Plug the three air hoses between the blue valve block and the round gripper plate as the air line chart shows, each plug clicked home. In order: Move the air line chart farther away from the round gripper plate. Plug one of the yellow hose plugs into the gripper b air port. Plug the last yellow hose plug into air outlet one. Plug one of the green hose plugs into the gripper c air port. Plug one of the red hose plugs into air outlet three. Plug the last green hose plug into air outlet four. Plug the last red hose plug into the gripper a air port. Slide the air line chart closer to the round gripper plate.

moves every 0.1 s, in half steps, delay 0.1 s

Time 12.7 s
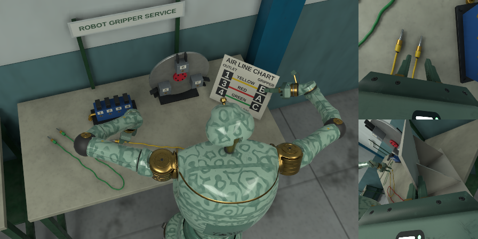C559 R623878524410537523540550577003e679834443 L441905463466594503510500599036e421820411

R501500498500500500540
R501498498500500500517
hold
hold
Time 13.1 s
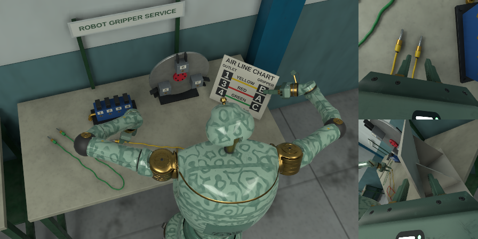C559 R623878524410537523540550577050e679834443 L441905463466594503510500599036e421820411

R504498500
R524490494
R543482489
R555476485
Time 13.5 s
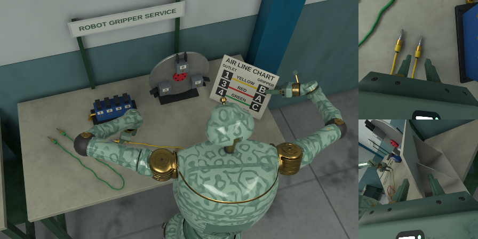C559 R627876523410537524541550577050e680833441 L441905463466594503510500599036e421820411

R560476484
R553478486
R541482488
R522490493
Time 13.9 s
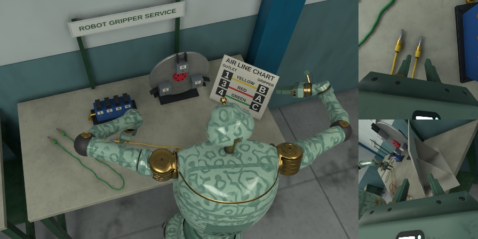C559 R639871520410537524541550577050e683831437 L441905463466594503510500599036e421820411

R507496498
hold
hold
L493514497
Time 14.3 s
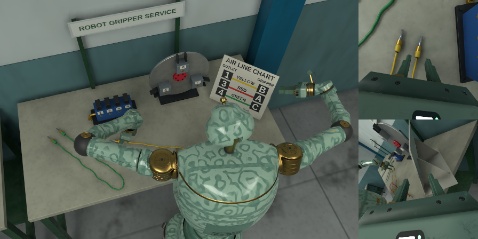C559 R640871520410537523540550577050e683830437 L441905463466594503510500599036e421820411

L484528496500502500500
L484528498
L487522499
L492522499
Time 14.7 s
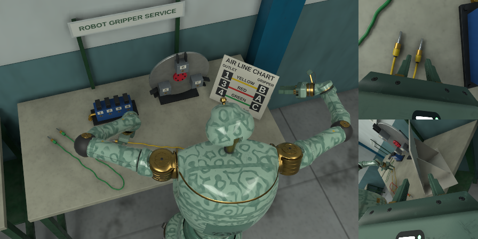C559 R640871520410537523540550577050e683830437 L438911463466594503511500599036e421822411

L492520499
L496512499
hold
L496506499500500500464
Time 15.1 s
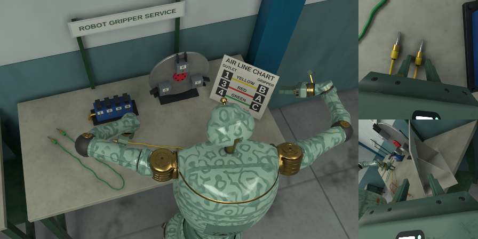C559 R640871520410537523540550577050e683830437 L437913463466594504511500599036e421822412

hold
hold
hold
L497492501
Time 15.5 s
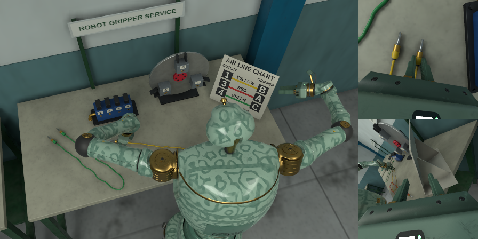C559 R640871519410537523540550577050e683830438 L437913462466594503511501599014e421822411

L497468501
L500450500
L500448500
L500462500
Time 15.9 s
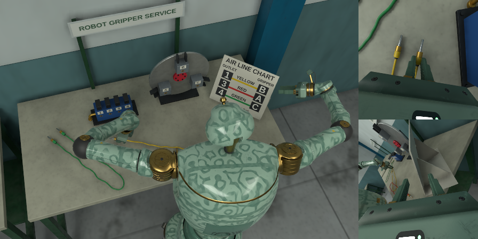C559 R640871520410537523540550577050e683830437 L437905463466594504511500599014e420820407

hold
L500496500
hold
hold
